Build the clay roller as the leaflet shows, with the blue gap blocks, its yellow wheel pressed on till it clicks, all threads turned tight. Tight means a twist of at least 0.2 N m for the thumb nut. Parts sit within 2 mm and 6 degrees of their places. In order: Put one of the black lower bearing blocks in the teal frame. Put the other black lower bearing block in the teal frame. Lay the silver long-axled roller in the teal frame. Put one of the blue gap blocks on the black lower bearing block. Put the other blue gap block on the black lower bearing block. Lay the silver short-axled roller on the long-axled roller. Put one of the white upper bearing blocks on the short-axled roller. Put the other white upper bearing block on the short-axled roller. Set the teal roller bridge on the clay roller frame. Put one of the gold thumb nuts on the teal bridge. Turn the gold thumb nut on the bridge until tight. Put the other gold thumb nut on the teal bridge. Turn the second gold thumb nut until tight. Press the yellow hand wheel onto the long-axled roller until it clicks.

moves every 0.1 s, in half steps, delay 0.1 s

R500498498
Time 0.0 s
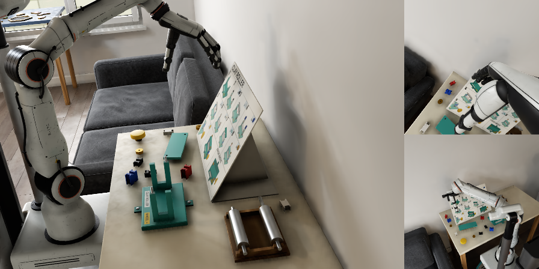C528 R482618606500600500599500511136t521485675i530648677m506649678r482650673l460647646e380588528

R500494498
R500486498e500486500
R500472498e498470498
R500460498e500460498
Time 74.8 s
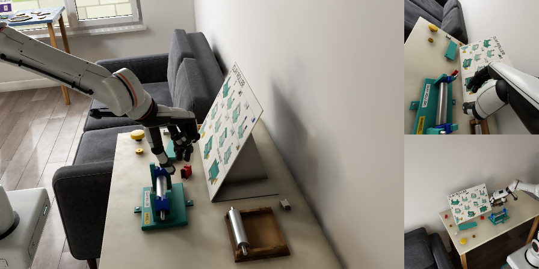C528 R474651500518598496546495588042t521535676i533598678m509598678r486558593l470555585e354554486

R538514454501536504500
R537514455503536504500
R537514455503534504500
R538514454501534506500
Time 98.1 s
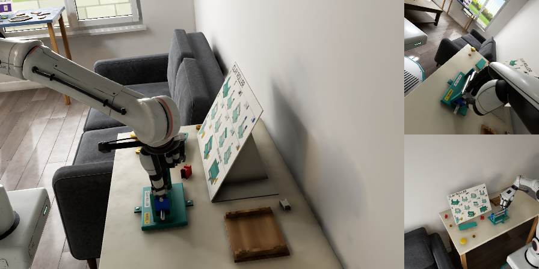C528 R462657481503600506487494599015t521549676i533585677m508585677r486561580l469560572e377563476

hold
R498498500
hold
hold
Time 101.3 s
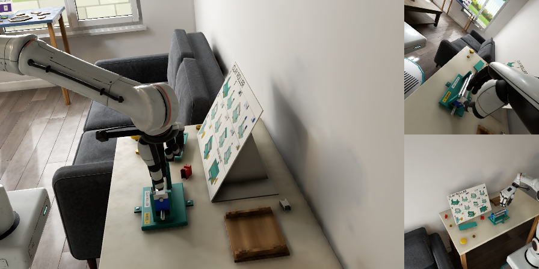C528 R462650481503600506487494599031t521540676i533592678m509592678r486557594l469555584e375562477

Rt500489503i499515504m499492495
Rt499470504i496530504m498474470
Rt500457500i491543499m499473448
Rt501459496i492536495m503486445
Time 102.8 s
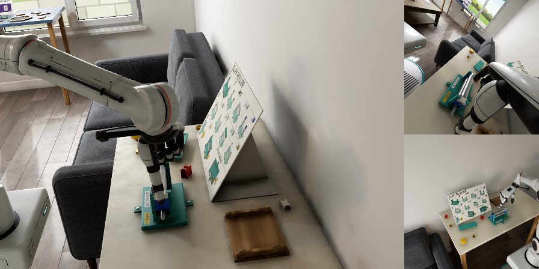C528 R462650481503600506487494599099t521484675i522648676m509562606r486557594l469555584e375562477

R553516499500528500500t500515501i500483502
R563518501500534500500t500513500i500486500
R567520500500536500500t500514500i500488500
R569520500500538498500t500514500i500489500
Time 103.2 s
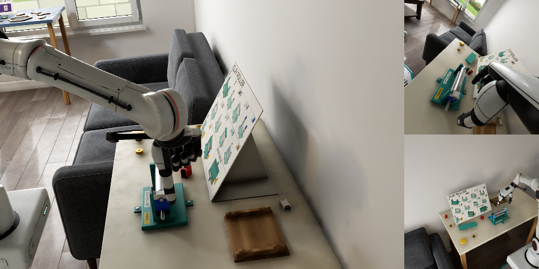C528 R473653481502600506507494600071t522503677i522627678m509562606r486557594l469555584e380564475

R567518502499538496500t500512500i500488500
R567518502499538496500t500511500i500488500
R570518506499538496500t500510500i500488500
R571516510499536496500t500509500i500488500
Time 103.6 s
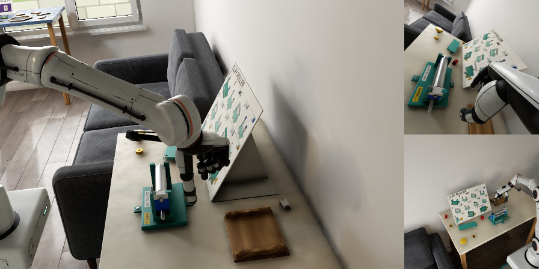C528 R489658481502600505535494594046t522519676i522611678m509562606r486557594l469555584e386568474

R572514513499536496500t500509500i500488500
R572514515499538496500t500509500i500489500
R570516516499538496500t499510500i499495500
R568516516499538494500t500499500
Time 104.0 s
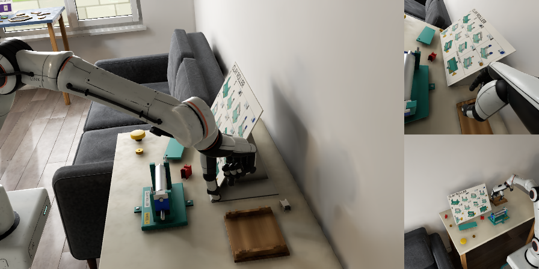C528 R505662484502600505559495581027t522531677i522596678m509562605r486557594l469555584e392571475

R566520518499538494500t500503499i500494499m500500498r500500499l501500499
R566520518499538496500t500501500i500498500m500500501r499500500l501500500
R564522519499538496500t500504500m500500501
R564524519499538496500t500503500r500500501
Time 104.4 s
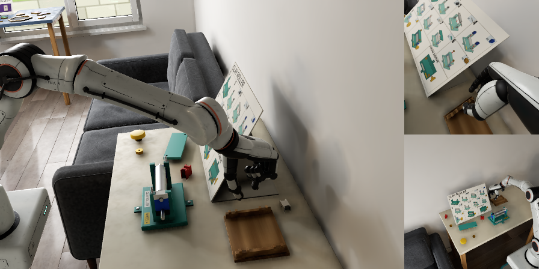C528 R520666487503600504579495561020t521535676i522591678m509562604r486557593l470555584e397575478

R560522520499534496500t500501500
R558518518499532496500t500503500i500496499m500500499r500500499l500500499
R543512513499526494500t500501501i499500500m499500500r500500499l500500501
R526506509497516494500t500501500i500498500m499500500l501500500
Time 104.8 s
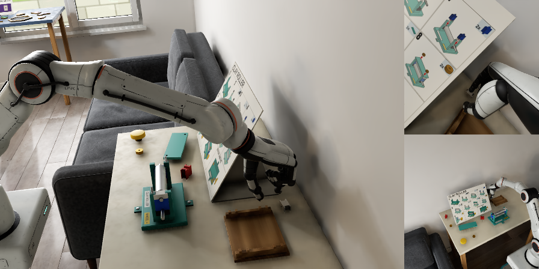C528 R534672491504600503593495538017t522538676i522592678m509562605r486557594l470555584e404581482

R513502506497508496500t500501500i500502500m500500501r500500501l500500501
R507500503
R500500500500502498500i500501500m499500500
Rm499500500l501500500
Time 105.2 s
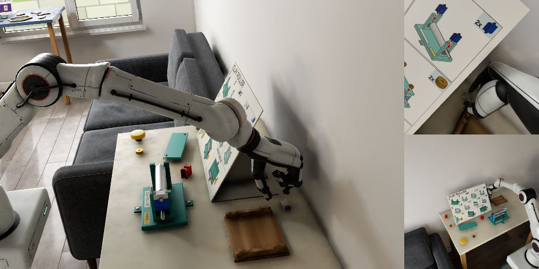C528 R538673492505600502595494530016t522540677i522592678m509562606r486557594l469555585e405583483

hold
hold
R511508504
R524518508500502500500i501500500m499500500
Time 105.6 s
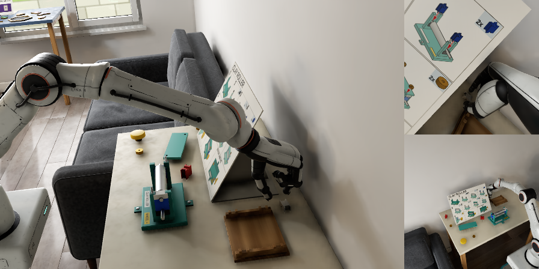C528 R538673492506600502595494530016t522540677i522592678m508562606r486557594l470555585e405582483

R519526507500504500500
R509524503
R502522500i500501500m499500500
R500520500i501501500
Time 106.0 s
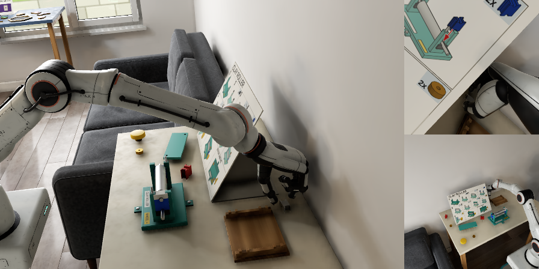C528 R542678494505600502596494528016t522540677i524592678m507562606r486557594l470555585e409587484

Rm499500500
R498504500i501501500m499500500
Ri499500500
Rt499501500i499500500
Rt499503500
R498500500t500508500i501494500
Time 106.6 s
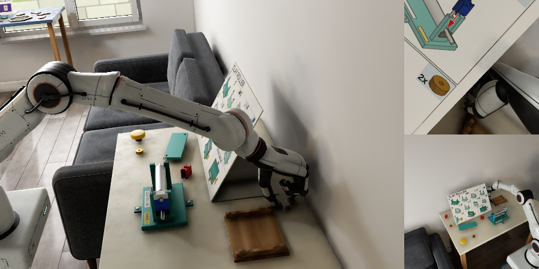C528 R542681494506600502596494528016t522540677i525592678m506562606r486557594l470555585e410588484

R498498500t500512500i501490500
Rt500505500i501490500m499500500
Rt500505500i501495500
Rt500503498i500498498m500500499r500500499l500500499
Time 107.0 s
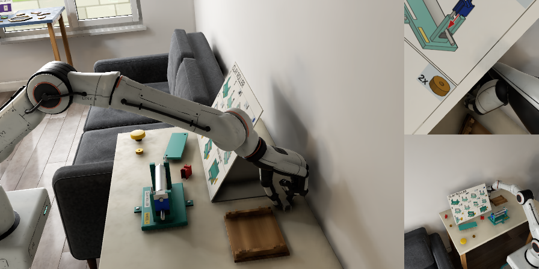C528 R542681494506600502596494528005t521548677i526585679m506562606r486557594l470555585e410588484

Rt501508497i499495497m501500496r500500496l500500497
Rt502512496i500491496m501499495l501500496
Rt502511497i500491497m501500495r500500496l501501496
R498494498i500491497m501500495r500500496l501501496
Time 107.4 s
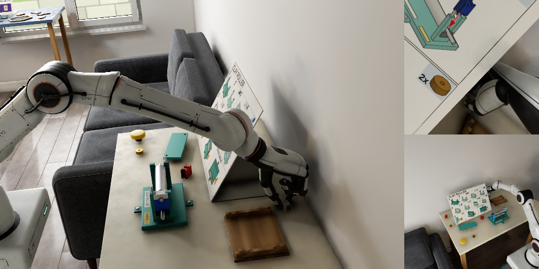C528 R542681494506600502596494528003t521549676i525584678m506562602r486557591l470555582e410588484

R498476498i499491497m501500496r500500496l501501496
R496458499m501500496r500501496l501501497
R479446498500506500500m501500496r500501496l500501497
R458448493500516500500m501500496r500501496l500501497
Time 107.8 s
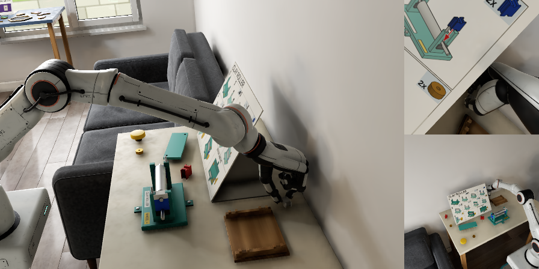C528 R542676494506600502596494528003t521549676i524584677m508562597r486557586l470557577e408586484

R429458490500526500500i500491497m501500496r500501496l500501497
R408472488498532502500m501500496l500501497
R403478489498534502500m500501497r499502498l500501498
R407476492498532502500
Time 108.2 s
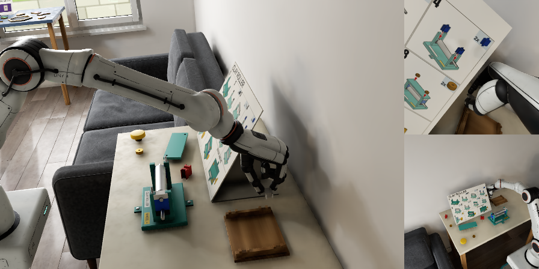C528 R528668491507600502599493510003t521549676i523584677m509562591r486558581l469558573e394572486

R420476498498532502500i501491498m500502498r499502499
R434474506499534504500
R446470516499534504500
R454466525497534505500t501510497r500501499
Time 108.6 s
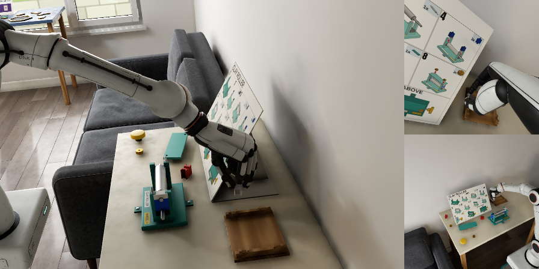C528 R511663491507600501599493485004t521549676i522584678m509564589r486560580l469559572e377561489

R458464528497534505500
R460460528496536503500
R460460528498536502500
R459464530498536502500
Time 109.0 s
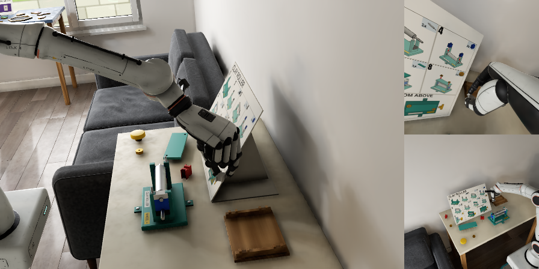C528 R501655496507600499591494459004t520549676i522585678m509564588r486561579l469559572e368558493

R456470528498536502500t501509498i502490497
R452476529498536502500
R446486530499536504500
R443494531499536504500
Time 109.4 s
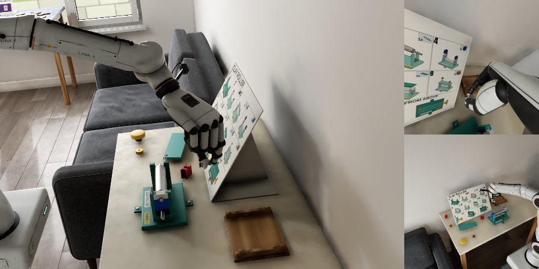C528 R492648502506600497576493436004t520549676i523584678m509564588r486561579l469559572e364557495

R441498531500536502500
R440498529500536502500
R440498529501536504500
R440500529499534504500
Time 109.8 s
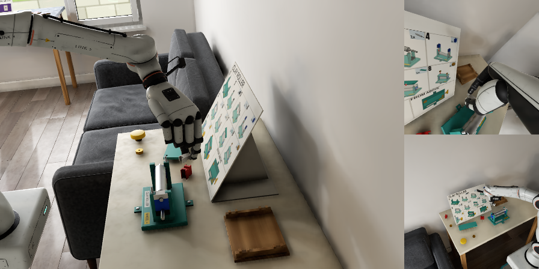C528 R479648509506600496556494417004t520549676i523584678m509564588r486561579l469559572e361556498

R441500531499536504500
R440500529501536504500
R446508526501532504500
R453518523501528504500
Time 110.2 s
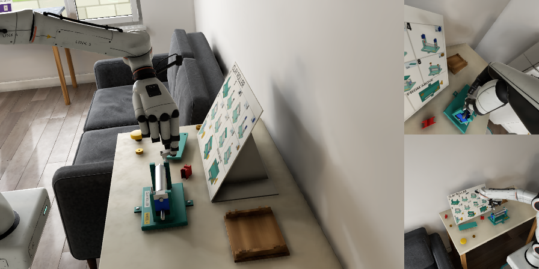C528 R466647515504600495532494405004t520549676i523584678m509564588r486561579l469559572e361557501

R470528516501518504500
R487530504501508504500
R496524499t500510497
R500512498
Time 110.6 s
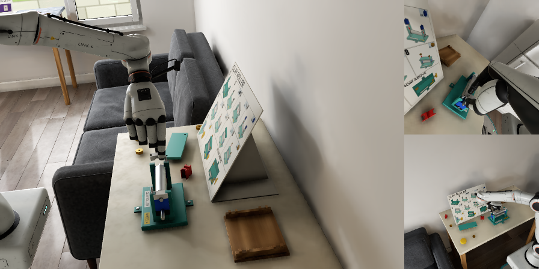C528 R460653519503600495518494402004t520549676i523584678m509564588r486561579l469559572e363558503

R500504500
hold
R498498498
hold
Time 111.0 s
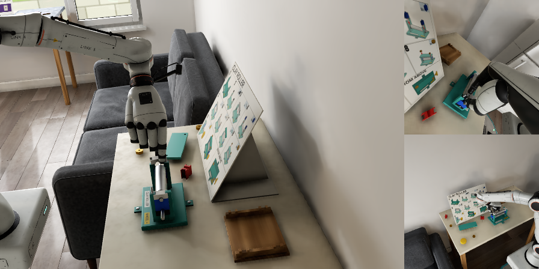C528 R460655519502600495518495402004t518549676i523584678m509564588r486561579l469559572e364558504

hold
Rt503509498
hold
hold
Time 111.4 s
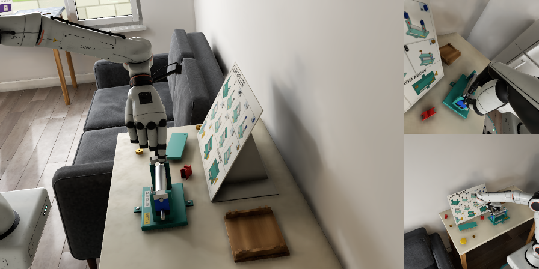C528 R460655519502600495518495402004t518549676i523584678m509564588r486561579l469559572e364558504

R499498496
hold
hold
hold
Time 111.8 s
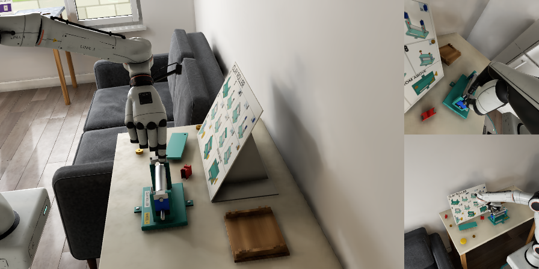C528 R460654519502600495518495402004t519549676i523584678m509564588r486561579l469559572e364558503

hold
R500500500500502500500
R500500500500504500500
R500500500
R500500498500504500500
hold
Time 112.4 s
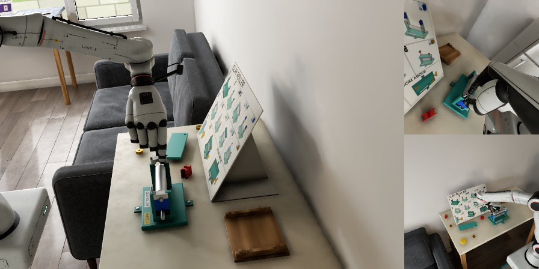C528 R460655519501600495517495402004t519549676i523584678m509564588r486561579l469559572e365558504

R500502498498504500500
hold
R500500500500504500500
R500498500
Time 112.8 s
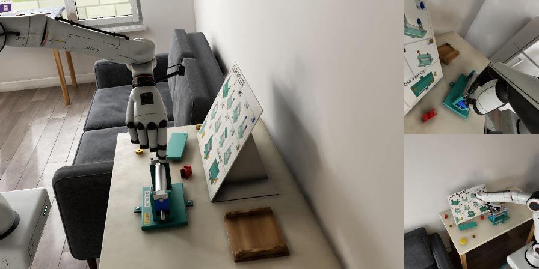C528 R460655519501600494514494401004t519549676i523584678m509564588r486561579l469559572e366559505

R500500500500504500500
R500500498500504500500
R500500498500504500500
R500500498
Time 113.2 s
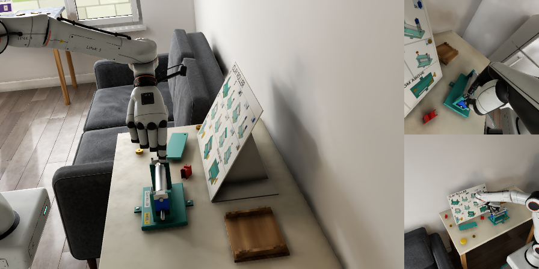C528 R461655519501600494511494401004t519549676i523584678m509564588r486561579l469559572e367559505

R500500500500502500500
R500500500500504500500
R500502498500504500500
R500504498
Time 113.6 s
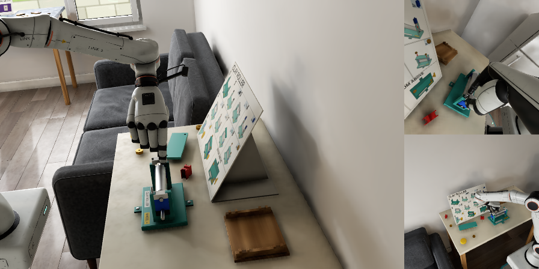C528 R461656519501600494508494401004t519549676i523584678m509564588r486561579l469559572e368560506

R500504498500502500500
R500506498
R500508498
hold
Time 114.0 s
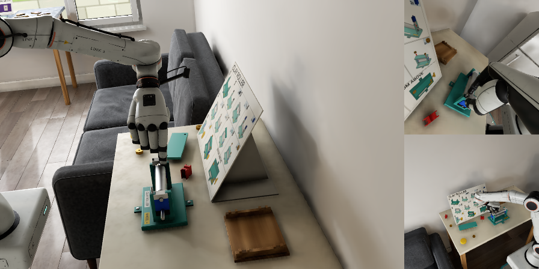C528 R461657519500600494507494400004t519549676i523584678m509564588r486561579l469559572e370560507

R498498498
hold
hold
hold
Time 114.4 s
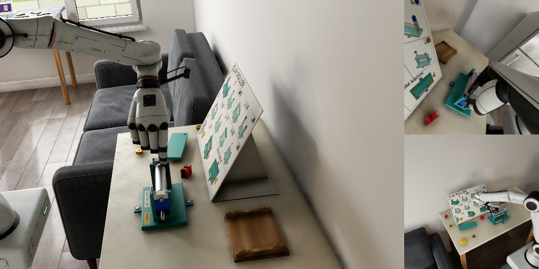C528 R461657519500600493507493400004t519549676i523584678m509564588r486561579l469559572e370560507

hold
hold
R497498496
R497496496500500498500
hold
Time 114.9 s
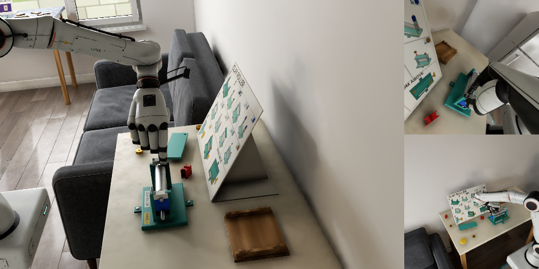C528 R461657519501600494507494400004t519549676i523584678m509564588r486561579l469559572e370560507

R498496498502500498500
R497496496501500496500
R495496497501498496500
R495496497502498498500
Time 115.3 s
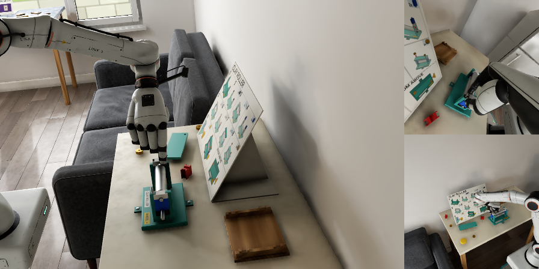C528 R461657519503600494507494400004t519548676i523584678m509564588r486561579l469559572e368560506

R497496496501500496500
R500498498501500496500
R498498498502500498500
R497498496502500498500
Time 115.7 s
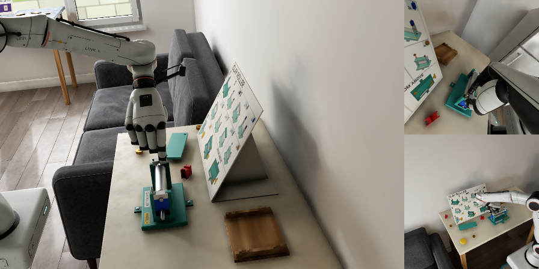C528 R461656519505600495507495400004t519549676i523584678m509564588r486561579l469559572e367559505

R497498496501500496500
R497498496501500496500
R497496496501500496500
hold
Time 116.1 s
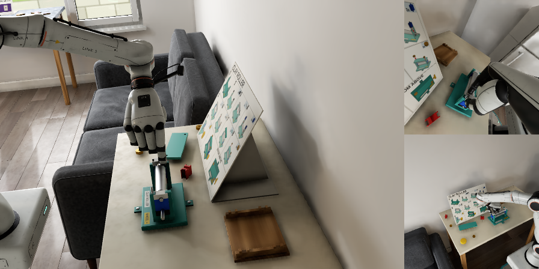C528 R461656519508600496507496400004t519548676i523584678m509564588r486561579l469559572e365558504

R498498498502498498500
R498500498502498498500
R495500497501500496500
R497500496501500496500
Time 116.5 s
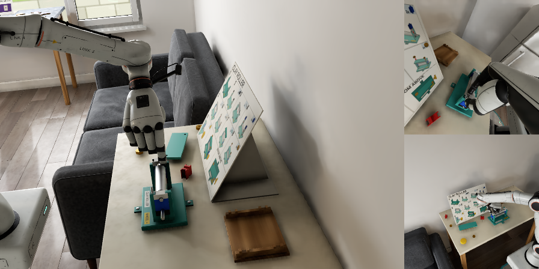C528 R461656519510599497508496400004t519548676i523584678m509564588r486561579l469559572e364558504

R498502498
R500506498
hold
R497502496
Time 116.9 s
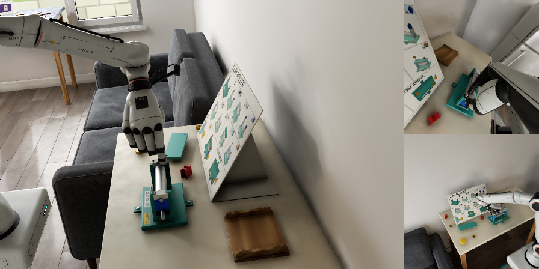C528 R461657519512599498508497400004t519548676i523584678m509564588r486561579l469559572e363558503

R498498498
hold
hold
hold
